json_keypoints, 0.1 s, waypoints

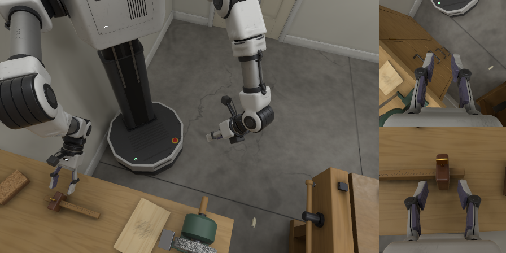R 456 -426 59, 53 -62 -58, -70 -70 10, 52. L 574 114 152, -36 -27 -89, 10 94 -32, 30. Camera 843 -176 866, -42 28 -86, 49 87 4
{"right": {"points": [391.6, -351.4, 127.8, 481.1, -400.4, 54.9, 430.0, -451.3, 62.5]}, "left": {"points": [617.5, 146.4, 258.8, 576.9, 137.5, 143.5, 571.8, 90.5, 159.8]}}

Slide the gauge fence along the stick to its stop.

{"right": {"points": [375.5, -332.8, 164.9, 465.0, -381.1, 91.5, 414.2, -432.1, 98.9]}, "left": {"points": [616.8, 148.6, 259.0, 576.3, 139.0, 143.6, 571.8, 92.0, 160.0]}}
